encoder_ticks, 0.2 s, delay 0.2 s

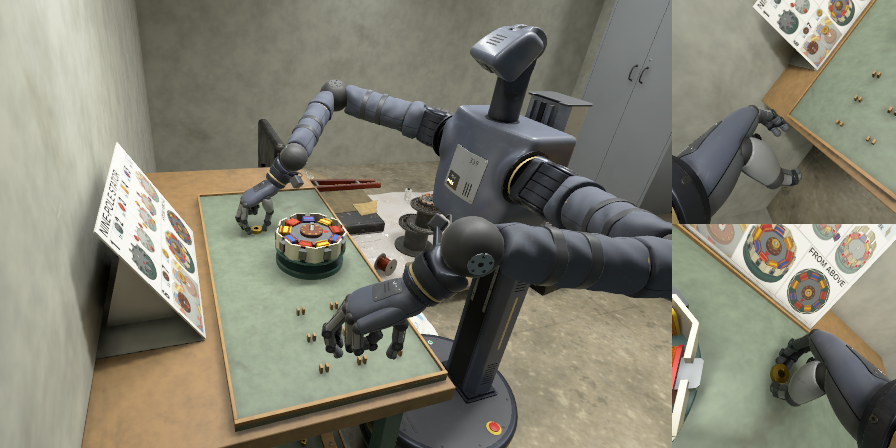R joints 101 47 -117 103 -125 52 -107, 598 -214 28, 0 0 -100, 100 0 0, 27, tips 15 25 125, 24 66 126, 6 66 125, -10 40 66, -22 39 60. L joints 119 74 -112 92 102 -58 -7, 561 410 175, 0 0 -100, -92 39 0, 62, tips 15 -8 124, 24 -85 125, 6 -85 125, -10 -40 66, -21 -39 60. Torso joints 615. Base. Camera 795 808 628, -34 -81 -48, -93 34 9
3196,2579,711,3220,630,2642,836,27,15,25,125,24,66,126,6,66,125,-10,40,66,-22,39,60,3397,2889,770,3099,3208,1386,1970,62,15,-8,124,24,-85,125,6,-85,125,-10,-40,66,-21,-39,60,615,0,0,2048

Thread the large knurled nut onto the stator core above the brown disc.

3196,2579,711,3221,630,2643,836,10,16,40,121,23,59,124,6,62,123,-10,40,63,-21,39,58,3397,2889,770,3099,3208,1386,1970,62,15,-8,124,24,-85,125,6,-85,125,-10,-40,66,-21,-39,59,615,0,0,2048
